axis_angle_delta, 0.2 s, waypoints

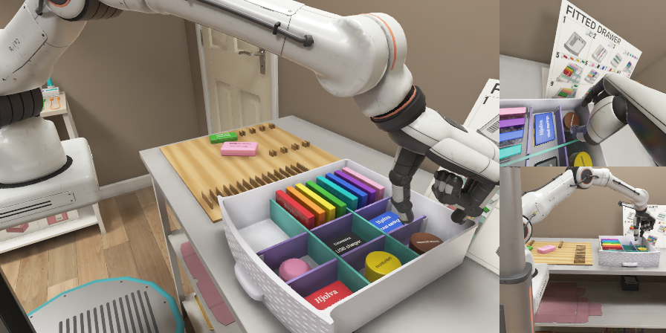R 649 -598 100, 8 3 -100, 82 -58 5, 34, tips 22 29 177, 21 104 178, 9 63 93, -14 61 82, -32 58 74. Base. Camera 214 -832 406, 40 80 -45, 88 -47 -5

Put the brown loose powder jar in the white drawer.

position: 0.1 0.0 0.3; gripper: 3.4; thumb: 0.0 0.0 0.0; index: 0.0 0.0 0.0; middle: 0.0 0.0 0.8; ring: 0.0 -0.4 0.7; little: 0.1 -0.2 0.5
